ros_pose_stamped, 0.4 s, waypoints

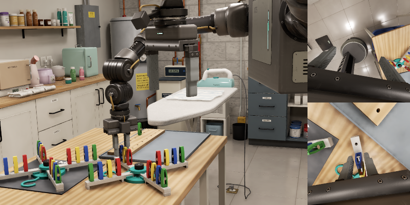R 552 -257 52, 0 0 -100, -86 -50 0, 28. L 384 311 355, 0 0 -100, 60 -80 0, 110. Base. Camera 400 1124 469, 2 -98 -17, -100 -2 -3
right_pose: {position: {x: 0.5523, y: -0.2566, z: 0.0524}, orientation: {x: 0.867, y: -0.498, z: 0.002, w: 0.000}}
right_gripper: {position: 0.0278}
left_pose: {position: {x: 0.3838, y: 0.3114, z: 0.3545}, orientation: {x: 0.949, y: 0.315, z: -0.001, w: 0.001}}
left_gripper: {position: 0.1100}
base: {forward: 0.0000, left: 0.0000, turn_left: 0.000}

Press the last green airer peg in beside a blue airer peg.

right_pose: {position: {x: 0.5521, y: -0.2562, z: 0.0554}, orientation: {x: 0.867, y: -0.498, z: 0.002, w: 0.000}}
left_pose: {position: {x: 0.3834, y: 0.3116, z: 0.3547}, orientation: {x: 0.949, y: 0.315, z: -0.001, w: 0.001}}
